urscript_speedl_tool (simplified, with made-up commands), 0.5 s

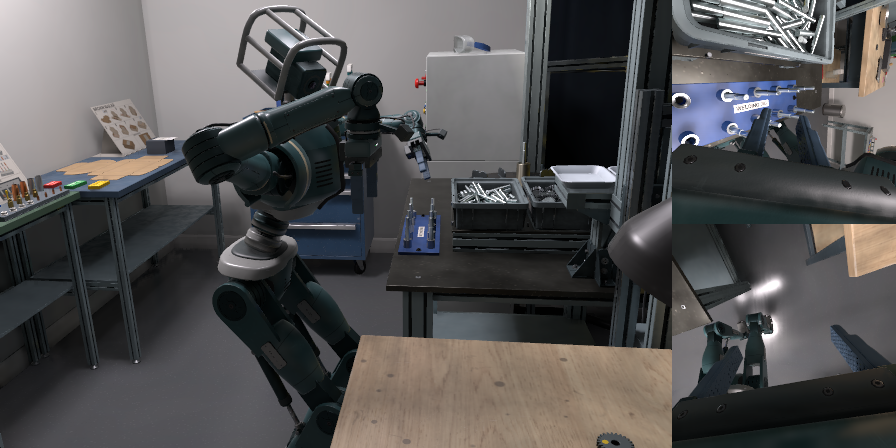R 45 312 1135, 0 100 0, -27 0 -96, 110. L 260 427 1846, 9 65 -76, -38 -68 -63, 32. Base. Camera 1410, -1 30 95, 100 4 0

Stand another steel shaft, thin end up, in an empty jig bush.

right: speedl(in_tool([0.000, 0.000, 0.000, 0.00, 0.00, 0.00]), a=5)
right: rq_move(0)
left: speedl(in_tool([0.134, 0.011, -0.008, 0.59, -0.13, -1.70]), a=5)
left: rq_move(180)
set_base([0.000, 0.000, 0.000])
